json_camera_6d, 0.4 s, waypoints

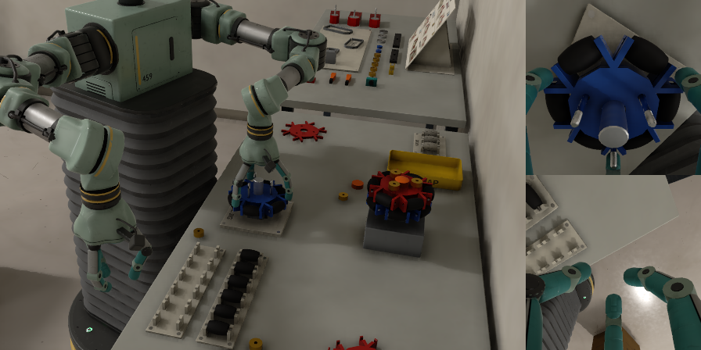R -252 168 1007, -2 87 50, -96 12 -24, 34, tips 0 -34 146, 18 11 147, -18 11 147. L -11 37 1458, -3 86 50, -70 35 -63, 132, tips 0 75 146, 64 -37 147, -64 -37 146. Base. Camera 1651, 2 -87 -50
{"right": {"position": [-0.252, 0.168, 1.007], "rotation": [0.262, 0.485, -0.834, -0.965, 0.115, -0.236], "gripper": 0.034, "thumb": [0.000, -0.034, 0.146], "index": [0.018, 0.011, 0.147], "middle": [-0.018, 0.011, 0.147]}, "left": {"position": [-0.011, 0.037, 1.458], "rotation": [0.718, 0.369, -0.591, -0.696, 0.345, -0.630], "gripper": 0.132, "thumb": [0.000, 0.075, 0.146], "index": [0.064, -0.037, 0.147], "middle": [-0.064, -0.037, 0.146]}, "base": [0.000, 0.000, 0.000]}

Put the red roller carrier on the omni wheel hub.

{"right": {"position": [-0.251, 0.168, 1.007], "rotation": [0.262, 0.486, -0.834, -0.965, 0.115, -0.236], "gripper": 0.035, "thumb": [0.000, -0.035, 0.147], "index": [0.018, 0.010, 0.147], "middle": [-0.017, 0.011, 0.147]}, "left": {"position": [-0.010, 0.029, 1.454], "rotation": [0.718, 0.369, -0.590, -0.695, 0.345, -0.630], "gripper": 0.133, "thumb": [0.000, 0.075, 0.147], "index": [0.064, -0.037, 0.147], "middle": [-0.065, -0.038, 0.146]}, "base": [0.000, 0.000, 0.000]}
